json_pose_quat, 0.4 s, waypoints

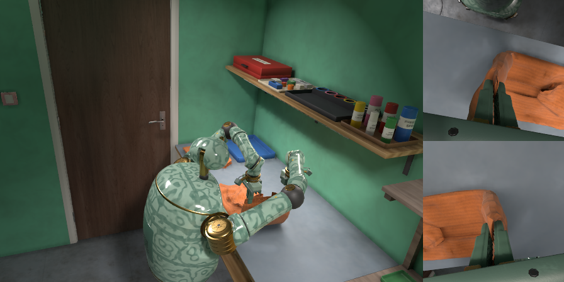R 560 39 228, 0 4 -100, 2 -100 -4, 5. L 357 52 230, 1 5 -100, 0 100 5, 4. Base. Camera -287 -1055 1107, 33 85 -42, 94 -34 5
{"right": {"position": [0.560, 0.039, 0.228], "rotation": [0.022, -1.000, -0.010, -0.003], "gripper": 0.005}, "left": {"position": [0.357, 0.052, 0.230], "rotation": [0.003, -0.001, 1.000, 0.024], "gripper": 0.004}, "base": [0.000, 0.000, 0.000]}

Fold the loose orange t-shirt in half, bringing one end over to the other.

{"right": {"position": [0.559, 0.039, 0.228], "rotation": [0.023, -1.000, -0.011, -0.004], "gripper": 0.006}, "left": {"position": [0.356, 0.052, 0.230], "rotation": [0.003, -0.001, 1.000, 0.027], "gripper": 0.005}, "base": [0.001, 0.007, 0.000]}
